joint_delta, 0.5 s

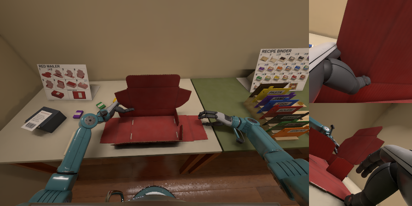R joints 30 35 -16 46 133 -87 -111, 477 -274 42, 25 77 -59, 18 56 81, 50, tips 14 11 125, 21 76 126, 4 77 125. L joints 12 14 -4 97 63 -47 20, 527 126 86, 15 -88 -45, -99 -14 -5, 0, tips 18 -41 123, 21 -52 126, 4 -53 125. Torso joints 331. Base. Head 0 48. Camera 137 -1 565, 67 0 -74, 0 -100 0

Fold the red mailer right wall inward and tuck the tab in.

R486481550507565450511484t504506500i500500500m500500500 L496499496488496498494500t502468482i497528485m501512494 B500500500 E499500
